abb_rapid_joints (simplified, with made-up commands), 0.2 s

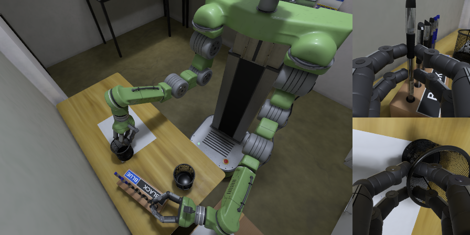R joints 10 8 79 35 58 -141 44, 602 -274 93, 21 1 -98, 98 4 21, 0, tips 19 -6 146, 18 9 146, -18 8 146, -18 -7 145. L joints 6 20 42 29 113 -82 24, 721 27 113, 45 -89 0, -89 -45 -1, 4, tips 18 9 146, 18 -11 146, -18 -10 146, -18 10 146. Torso joints 515. Base. Camera 732 172 805, -43 -39 -82, -63 78 -4
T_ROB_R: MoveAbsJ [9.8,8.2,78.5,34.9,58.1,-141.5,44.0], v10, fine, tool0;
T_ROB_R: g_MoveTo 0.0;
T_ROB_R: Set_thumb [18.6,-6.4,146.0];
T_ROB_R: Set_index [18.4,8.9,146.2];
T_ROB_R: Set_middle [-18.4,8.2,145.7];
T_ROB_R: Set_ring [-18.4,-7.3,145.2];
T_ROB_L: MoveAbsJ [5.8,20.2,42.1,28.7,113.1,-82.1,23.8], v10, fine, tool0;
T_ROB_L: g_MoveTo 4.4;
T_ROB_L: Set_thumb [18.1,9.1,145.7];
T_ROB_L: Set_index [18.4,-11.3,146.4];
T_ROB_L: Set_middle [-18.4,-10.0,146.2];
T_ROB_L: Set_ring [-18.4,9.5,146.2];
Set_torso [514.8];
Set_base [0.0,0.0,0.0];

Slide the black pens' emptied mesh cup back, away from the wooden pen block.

T_ROB_R: MoveAbsJ [9.8,8.9,78.8,34.2,58.4,-141.8,44.3], v30, fine, tool0;
T_ROB_R: Set_thumb [18.4,6.4,139.4];
T_ROB_R: Set_index [18.4,-10.3,136.6];
T_ROB_R: Set_middle [-18.4,-9.7,136.7];
T_ROB_R: Set_ring [-18.4,9.3,136.7];
T_ROB_L: MoveAbsJ [5.8,20.5,41.5,28.4,113.3,-82.1,23.2], v20, fine, tool0;
T_ROB_L: g_MoveTo 0.0;
T_ROB_L: Set_thumb [18.1,-5.0,138.6];
T_ROB_L: Set_index [19.4,9.0,136.4];
T_ROB_L: Set_middle [-17.4,11.0,135.2];
T_ROB_L: Set_ring [-17.4,-10.4,136.2];
Set_base [0.0,0.1,0.0];
